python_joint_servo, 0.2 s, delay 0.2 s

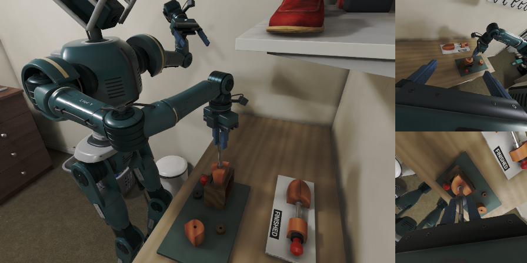R joints 84 11 -82 83 -97 95 6, 475 8 252, 2 1 -100, 91 -41 1, 25. L joints 2 72 73 144 -61 96 32, 257 285 509, 72 -41 -56, -44 -89 10, 110. Torso joints 480. Base. Camera 698 -606 686, -38 77 -51, 90 43 -3
right.servo_j([1.474, 0.198, -1.428, 1.455, -1.695, 1.666, 0.097])
right.gripper.move(0.025)
left.servo_j([0.028, 1.250, 1.275, 2.506, -1.065, 1.672, 0.566])
left.gripper.move(0.110)
torso.move(0.480)
base.move(0.000, 0.000, 0.000)

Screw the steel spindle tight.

right.servo_j([1.455, 0.197, -1.400, 1.462, -1.722, 1.686, 0.950])
right.gripper.move(0.000)
